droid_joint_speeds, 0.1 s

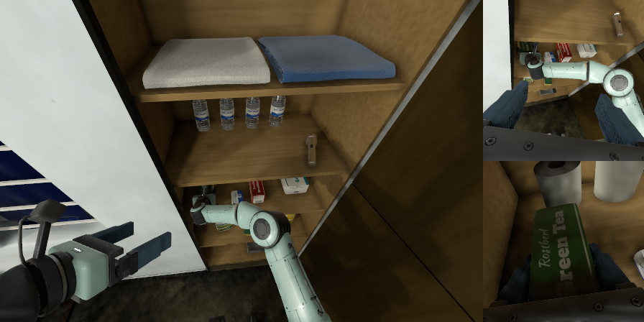R joints -17 67 24 74 54 -52 108, 576 110 79, 84 0 -55, 0 -100 0, 69. L joints 41 -51 13 118 47 77 124, 200 166 476, 63 -46 -63, -41 -88 24, 94. Torso joints 272. Camera 37 -8 835, 69 -7 -72, -10 -99 0

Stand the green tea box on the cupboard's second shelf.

[-0.03, -0.41, 0.13, 0.92, 0.08, -0.42, 0.36, 0.30, 0.00, 0.01, 0.00, 0.00, 0.00, 0.00, 0.00, 0.00, 0.000]
